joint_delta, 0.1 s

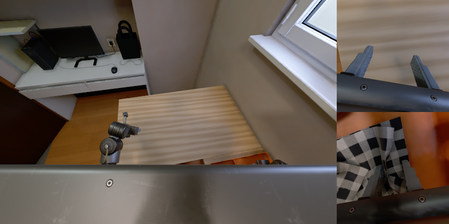R joints 0 -1 82 89 -47 -86 -123, 178 -562 20, 5 -1 -100, 100 -4 5, 34. L joints -10 0 0 118 -18 -83 8, 419 233 146, 42 -3 -91, -17 -98 -5, 70. Torso joints 943. Base. Head 0 58. Camera 119 0 844, 53 0 -85, 0 -100 0

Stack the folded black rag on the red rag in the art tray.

R502502493499503498504503 B500500500
